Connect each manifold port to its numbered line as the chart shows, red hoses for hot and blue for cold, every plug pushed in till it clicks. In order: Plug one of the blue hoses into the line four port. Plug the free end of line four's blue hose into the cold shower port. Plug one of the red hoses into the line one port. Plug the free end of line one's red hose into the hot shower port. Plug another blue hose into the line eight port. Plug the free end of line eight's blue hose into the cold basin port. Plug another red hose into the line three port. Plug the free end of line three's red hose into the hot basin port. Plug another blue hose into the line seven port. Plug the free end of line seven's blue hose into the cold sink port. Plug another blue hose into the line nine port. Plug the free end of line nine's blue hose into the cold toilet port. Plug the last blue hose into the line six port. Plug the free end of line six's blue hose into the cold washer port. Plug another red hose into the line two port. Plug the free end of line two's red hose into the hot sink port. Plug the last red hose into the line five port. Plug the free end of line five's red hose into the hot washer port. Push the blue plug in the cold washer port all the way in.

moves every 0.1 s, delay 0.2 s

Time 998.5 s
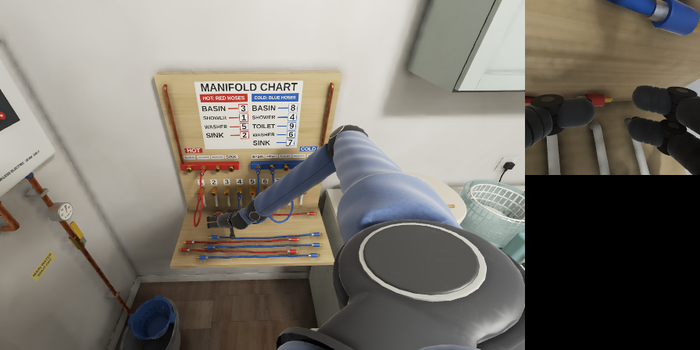C537 R445733459453566559413474459029t500474658i515525660m485525660e562592403 E452537

R484505534e472512500
R490506524e477512499
R496509512e482513498
R500512503501500500500e486514497
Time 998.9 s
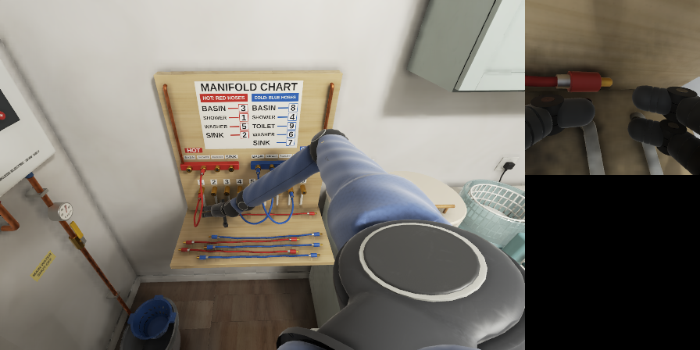C537 R436735477453566559413474459029t500474658i515525660m485525660e550596404 E452537

R501511501
R501507499
R501503494
R501503488
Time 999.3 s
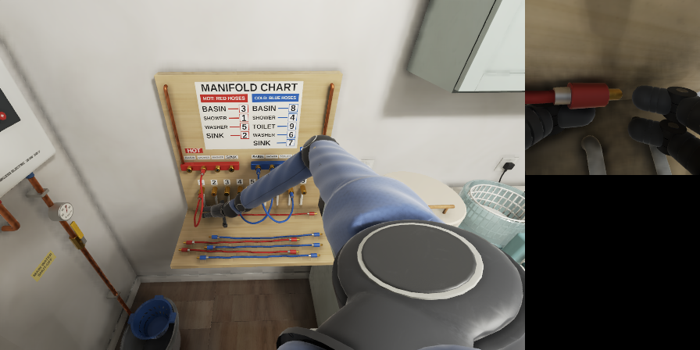C537 R435741481453565559413474459028t500474658i515525660m485525660e545600403 E452537

R501503480t500498501
R502502474
R502502472
R502502472t500498501
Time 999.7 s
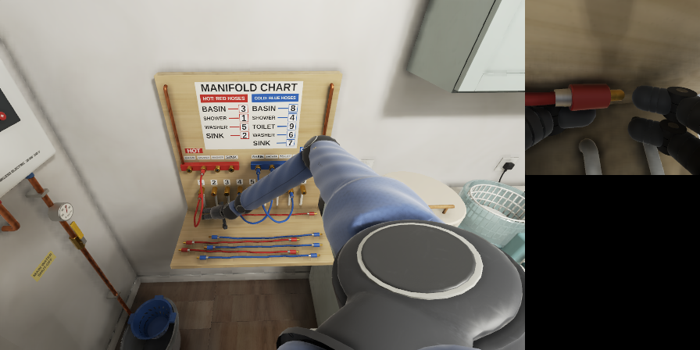C537 R435741477453566559412475458028t500474658i515525660m485525660e546600403 E452537

R502503471e504503499
R502503471t500499501e503502499
R502503474
R502503479
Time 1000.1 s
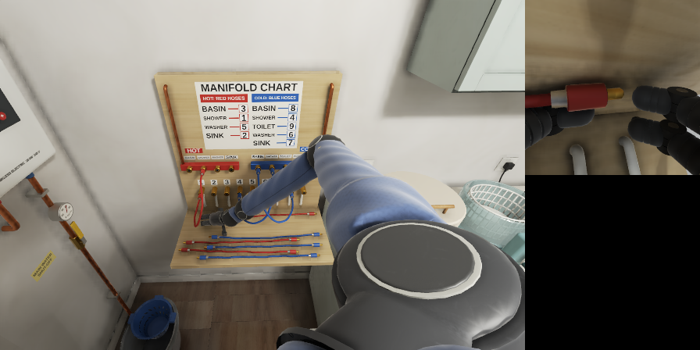C537 R435741467453566559413476458030t500473658i515525660m485525660e549599403 E452537

R501503483
R502502486
R502493491t500500501
R501482496
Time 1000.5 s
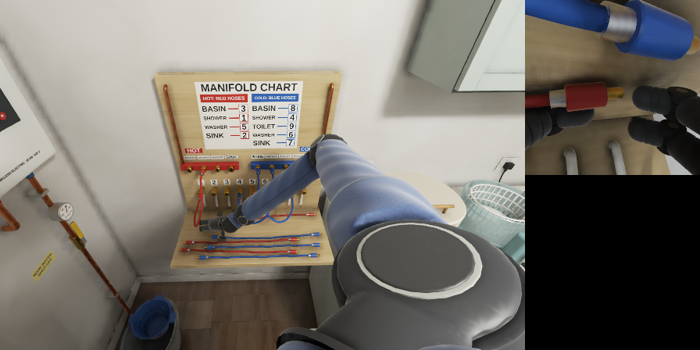C537 R435741459453566559413476458030t500473659i515525660m485525660e551599403 E452537

R502479495499496500500
R504485488497491497500t500501499e510484503
R506489484497487495500e510482503
R506490482497484495500e512483502
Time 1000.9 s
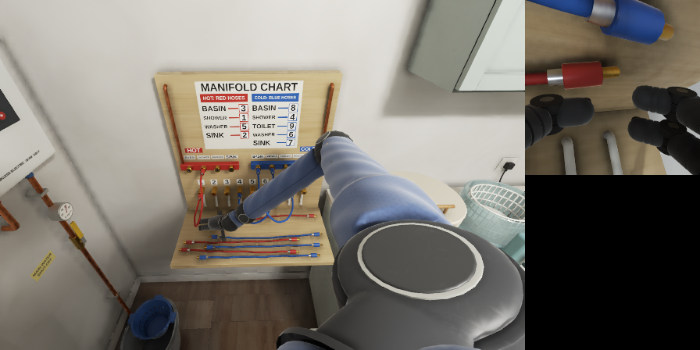C537 R436736456452566557414475456030t500473660i515525660m485525660e556596403 E452537

R506490482496483494500
R505491482496483493500
R505492482497483492500
R505493482497483492500
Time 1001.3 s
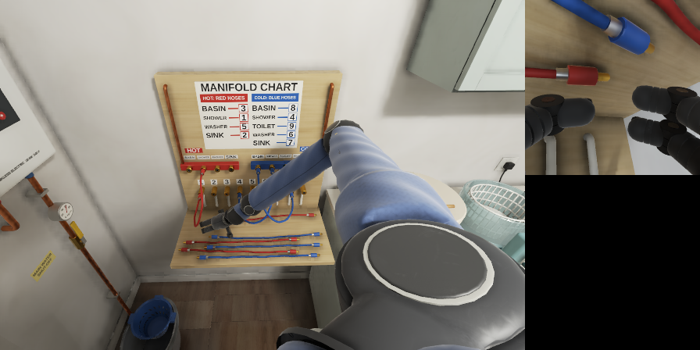C537 R438732449446573543423479439029t500474659i515525660m485525660e561587404 E452537

R504494482498483492500
R504495482498484492500
R503495483498484492500e498497501
R503496482499483492500
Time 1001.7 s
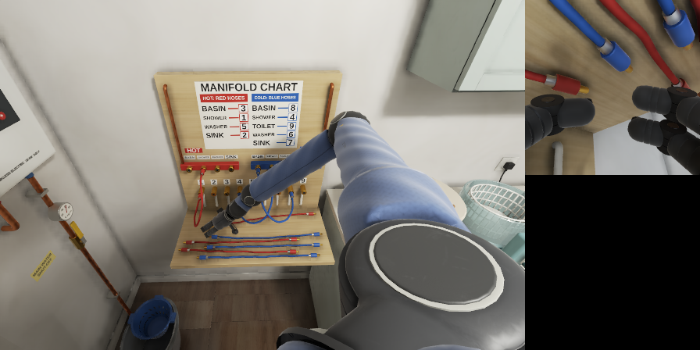C537 R440730441446580526439485422029t500474659i515525660m485525660e563581405 E452537

R503497482500483492500
R503498482500484492500
R503499481501484491500
R502499482501484491500
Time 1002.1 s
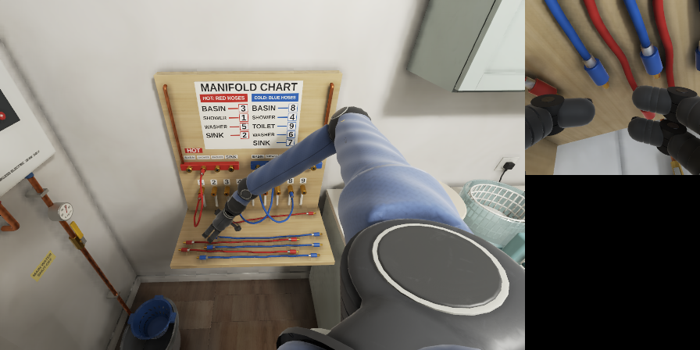C537 R442729434451586513459490409029t500474659i515525660m485525660e563578405 E452537

R502501481502483492500e487502502
R503502481503483492500e489505501
R504504481503484492500e484502502
R502504481503484492500e480499503
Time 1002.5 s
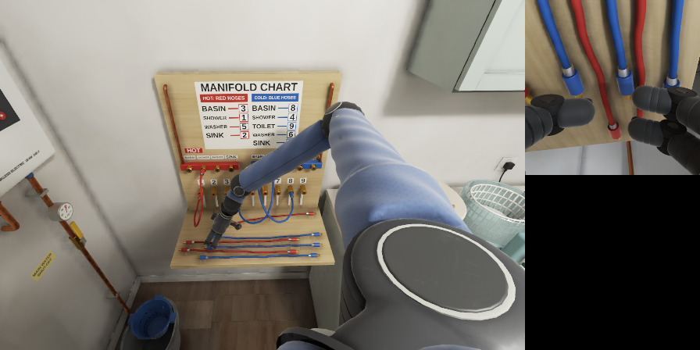C537 R443729426459591504482496402029t500474659i515525660m485525660e558576407 E452537

R502505480504484492500e480501503
R503506481505485492500e485507501
R503506490505486493500e487509500
R503506504504487495500e484503501
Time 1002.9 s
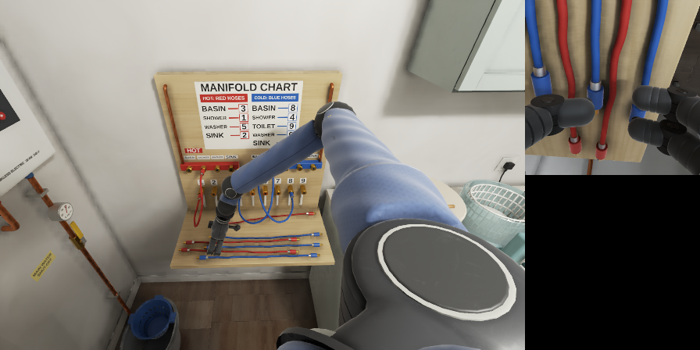C537 R445732418470595500507502400029t500474659i515525660m485525660e552576408 E452537

R501504524503492497500e482499502
R499500542e486501501
R498498549500499499500e487503500
R499498550e484504500
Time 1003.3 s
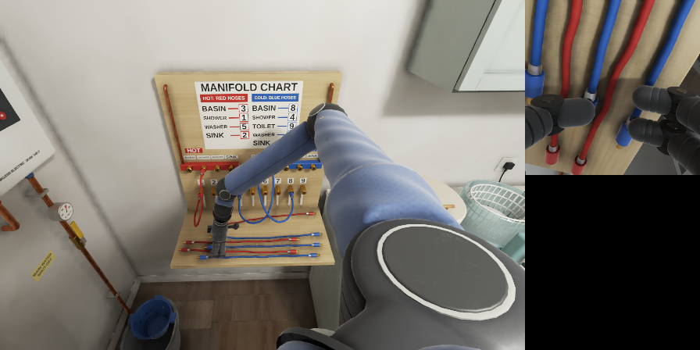C537 R446735421477597501525507403029t500474659i515525660m485525660e546577408 E452537

R499498546e483505500
R499497539e483506500
R500497524e487505500
R500498508
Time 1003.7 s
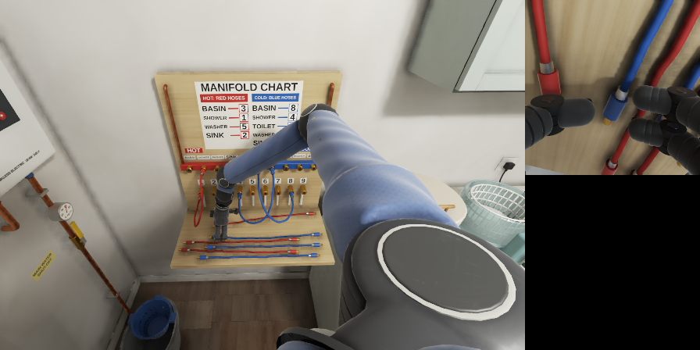C537 R446736442478598500526506404029t500474659i515525660m485525660e541578408 E452537

hold
R501498498
hold
hold
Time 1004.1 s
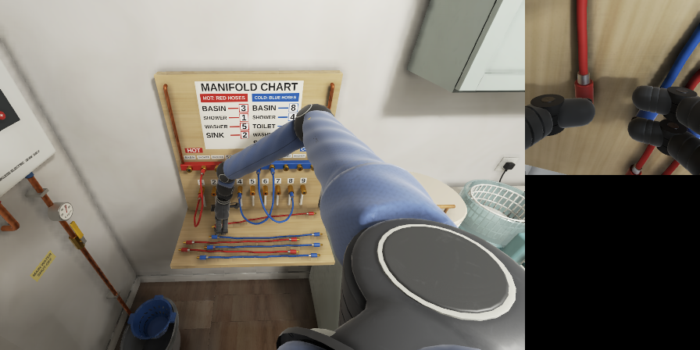C537 R446735449478598500526506404029t500474659i515525660m485525660e538578408 E452537

R500499500
R500498506
R500498512
R500498509
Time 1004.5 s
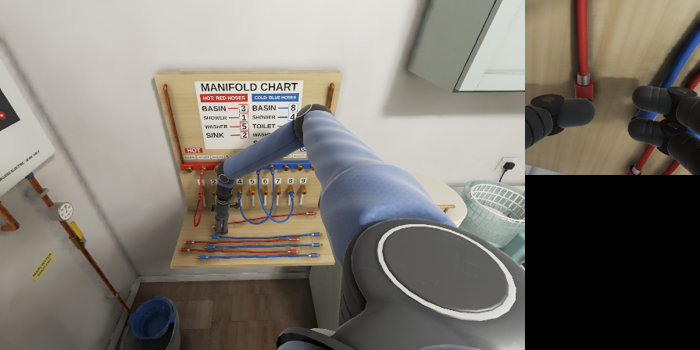C537 R446736449478598501526506404029t500474659i515525660m485525660e538578408 E452537

hold
hold
hold
hold
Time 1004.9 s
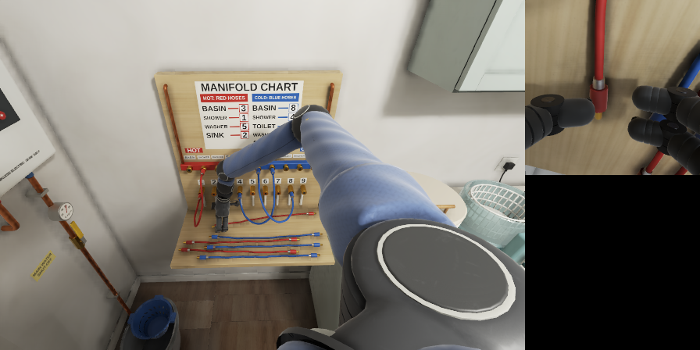C537 R446735453479598501526507404029t500474659i515525660m485525660e537578408 E452537

hold
R500498500499500501500i500499500m500499500
R499499507496500500500t500501500
R499500514493499500500t500506498i500495499m500495498
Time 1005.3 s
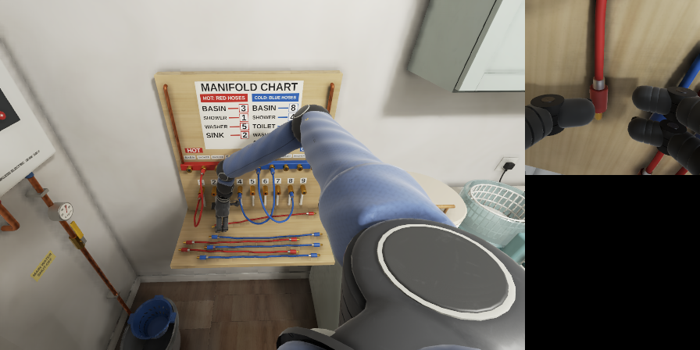C537 R446735453479598501526507404029t500474659i515525660m485525660e537578408 E452537

R498504511495499500500t500501500i500499500m500499500
R500510504t500505498i500495498m500495498
R502514501t500500501i500499501m500500501
R502514499t500502499i500497499m500498499
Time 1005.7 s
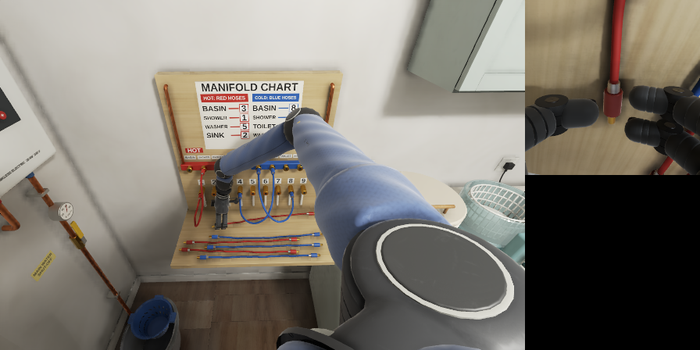C537 R445737457481598497525502403023t500477658i515523660m485522659e531580408 E452537

R501509498t500498501i500501501m500501501
R500504498t500499501
R499501498i500501501
hold
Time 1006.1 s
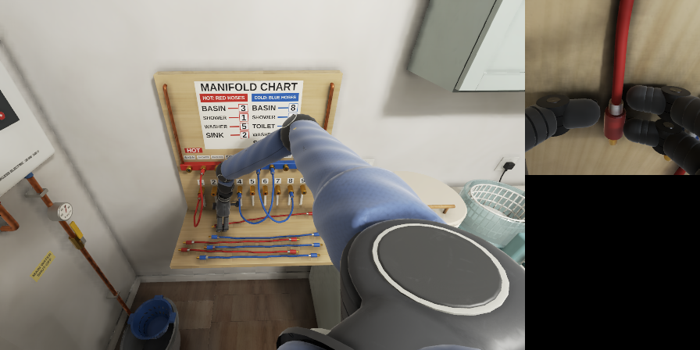C537 R445743457480598495526500403021t500478658i515520659m485521659e529585407 E452537

Ri500502502
Rt500505500i500498502m500496500
Ri500497502m500495500
Rt500505500m500495500
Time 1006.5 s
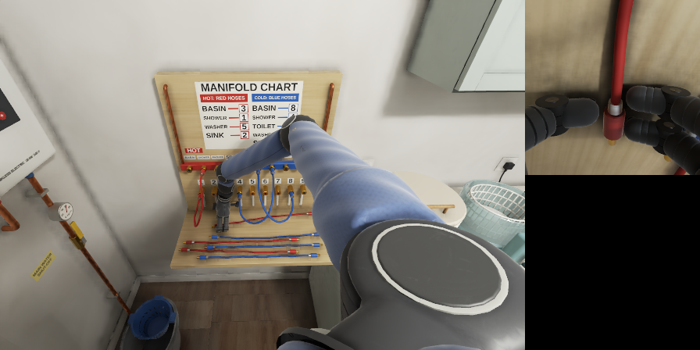C537 R445743458479598495526500403021t500477659i515520658m485521660e528585407 E452537

Rt500504500i500497502m500495500
Rt500498500i500497502m500501500
Ri500497502
Ri500496501
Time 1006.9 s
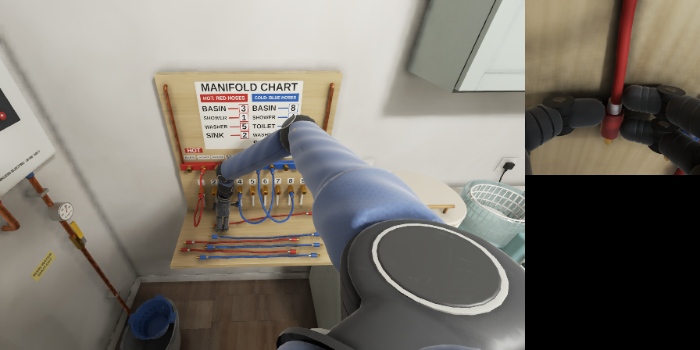C537 R445743458479598495526500403012t500482659i515516659m485517661e528585407 E452537

Ri500496501
Ri500496501
hold
Rt500506497i500498499m500496498
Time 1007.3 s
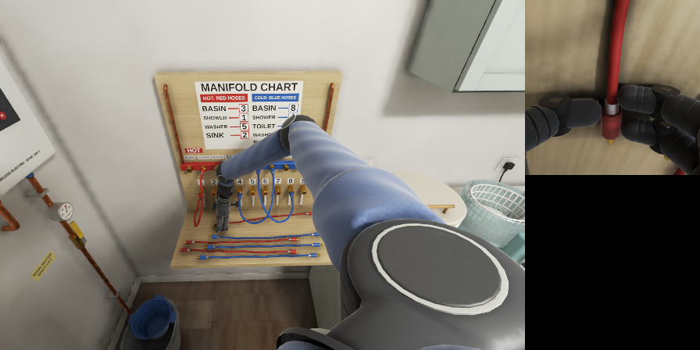C537 R445743458480598495526500403014t500479659i515513659m485519660e528585407 E452537

Rt500512494i500495497m500491496
Rt500516492i500491495m500488494
hold
hold
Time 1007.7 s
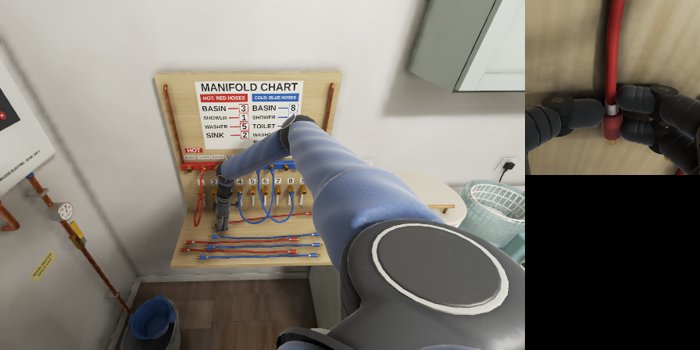C537 R445743458479598495526500403010t500482658i515512658m485517660e528585407 E452537

hold
R500496498i500490496m500488494
R500492497
R500485492t500512494i500491496m500489495
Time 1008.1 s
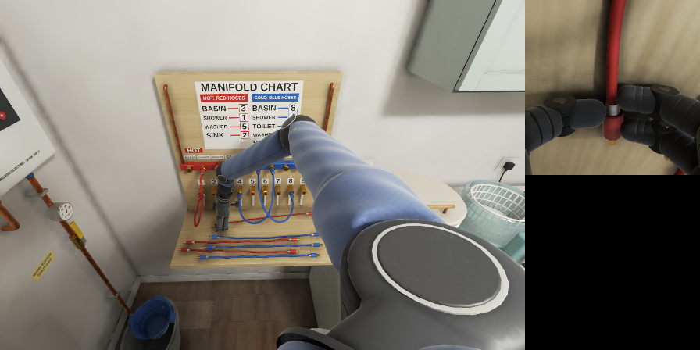C537 R445743458479598495526500403009t500483658i515512658m485518660e528585407 E452537

R501480485t500509495i500493497m500491496
R501485475e509490502
R501493464
R501498454499500500500t500511494i500491496m500489495
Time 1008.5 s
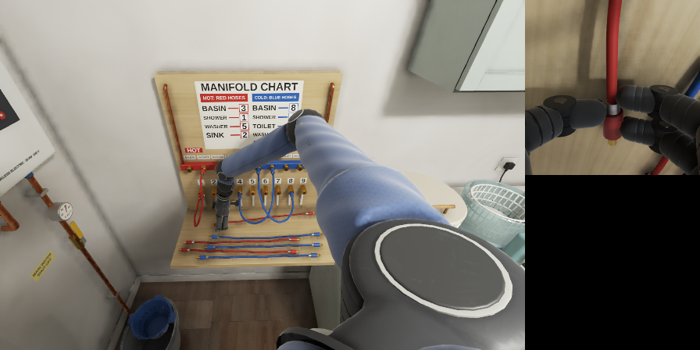C537 R445737453479598495526501403009t500483658i515512659m485518660e533581408 E452537

R501499448t500509495i500492497m500490496
R502499446
R501498445
R502497447500502500500e508499500
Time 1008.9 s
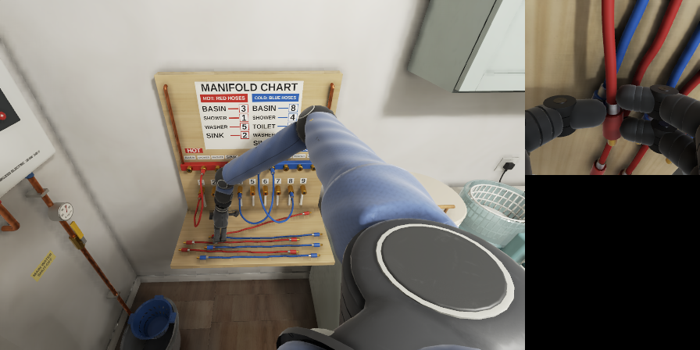C537 R446737433479598495526500403009t500483658i515512660m485517660e540579408 E452537

R503495452499506500500e508499500
R504490470499511500500t500510495i500492496e512501499
R506487488499516500500t500511494i500491495m500489495
R505485496499518500500t500513493i500490495m500488494
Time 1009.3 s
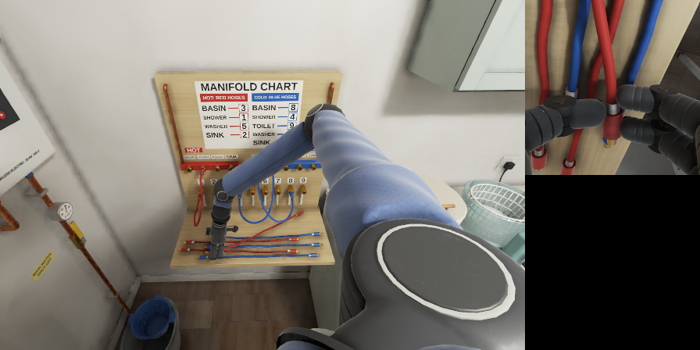C537 R447735412479598496519500402009t500483658i515512660m485517661e546577408 E452537

R506485498499518499500t500514492i500489494m500487493
R505485499500519499500
R505485497500519499500
R505485497500518500500i500489494
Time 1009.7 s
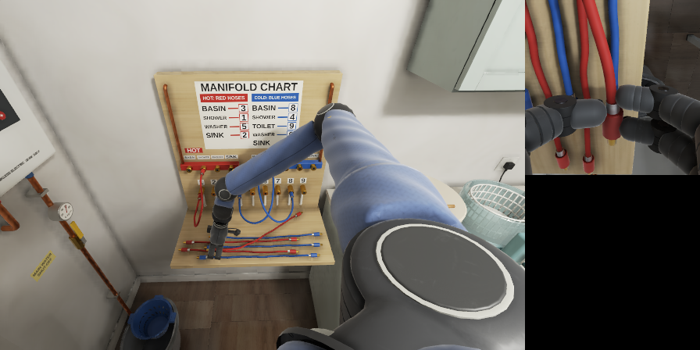C537 R449729411479598502492500400009t500483658i515512660m485517661e553577407 E452537

R505485498500518500500e506495500
R505486498500518499500
R505485498500518499500
R505485498499519499500
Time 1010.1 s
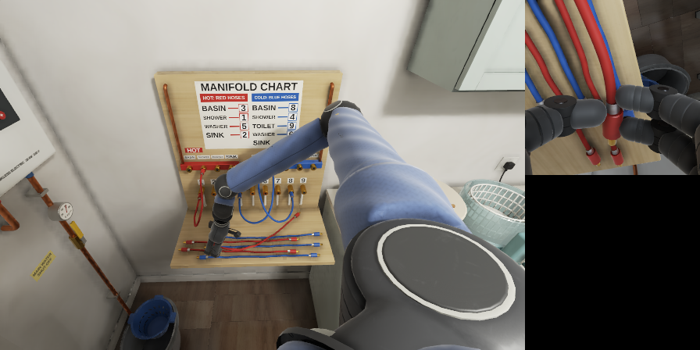C537 R451723410481598508464500407008t500483658i515512660m485517661e557575407 E452537

R505485498499519499500
R505485498500518499500
R505486497500518499500
R505485498500518499500
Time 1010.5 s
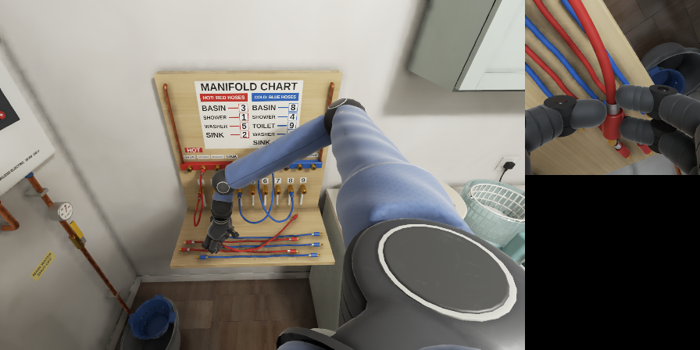C537 R454717410484598512438500421008t500483658i515512660m485517661e559573407 E452537

R505485498500518499500e499494501
R504485498500518500500
R504485498500518500500
R505485498499519499500
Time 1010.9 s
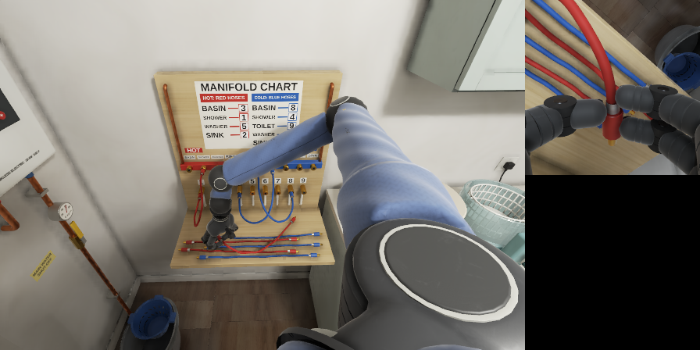C537 R456711410489598515419500442008t500483658i515511660m485517661e560572407 E452537

R505485498499519499500
R505485498500518499500
R505485498500518499500
R505485498499519499500e495495501
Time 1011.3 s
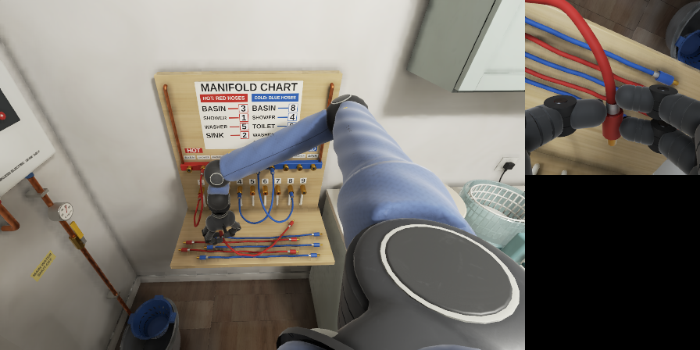C537 R458706410494598517406500467008t500483658i515511660m485517661e560571407 E452537

R505486499499519499500e495495501
R504487506500517500500e498497500
R503490517500515500500e499498500
R502495533500509499500t500513493i500490495m500488494e499497501
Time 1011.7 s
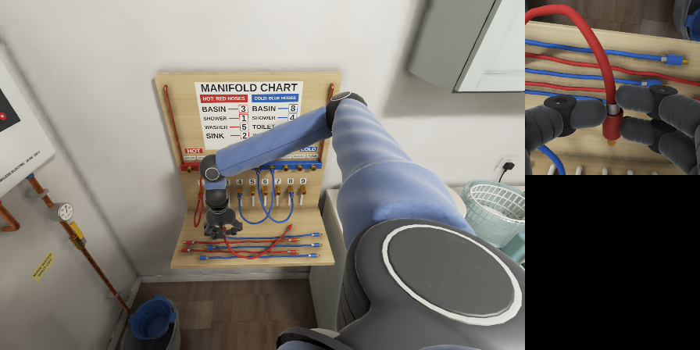C537 R461700410499598517400500495008t500483658i515511660m485517661e559569407 E452537

R499501546500503499500t500510495i500492496m500490495e497500501
R498505552e495502501
R498505552t500511494i500491495m500489495e494502501
R498504551t500513493i500490494m500488494e491505501
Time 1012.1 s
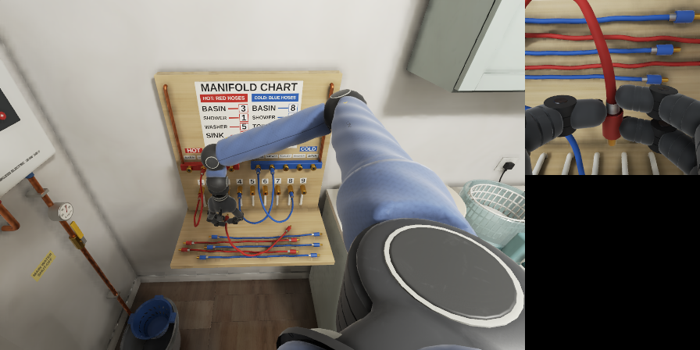C537 R461699427502599517400500507009t500483658i515512660m485517661e558568408 E452537

R496504549t500514492i500488494m500486493e484503502
R492504543
R488503535
R490503524
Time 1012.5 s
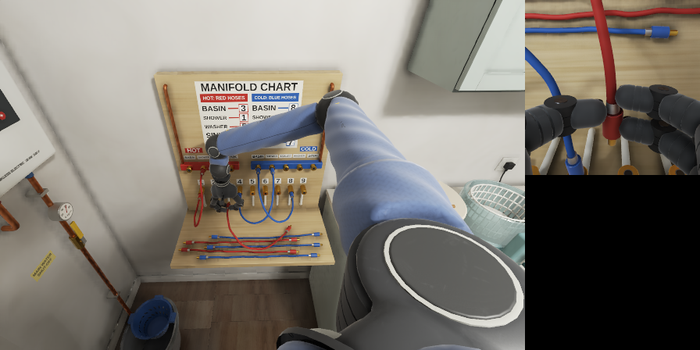C537 R460702450502599516400501507008t500483658i515511660m485517661e553568408 E452537

R492501515
R496499506t500513493i500490495m500487494
Rt500512494i500491495m500488495
Rt500510495i500492496m500490495
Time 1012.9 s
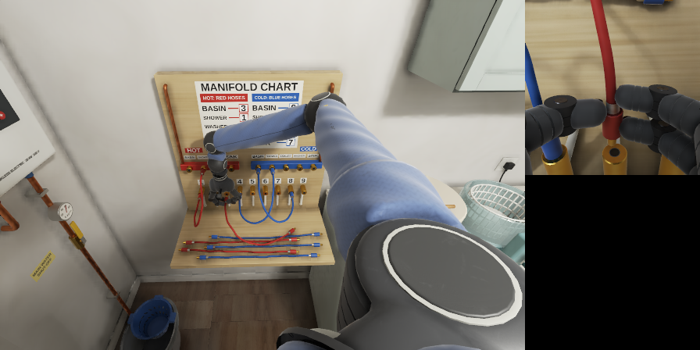C537 R456704460502599517400501507008t500483658i515511660m485517661e546570409 E452537

Rt500511494
hold
R500498500
R500499504500499501500
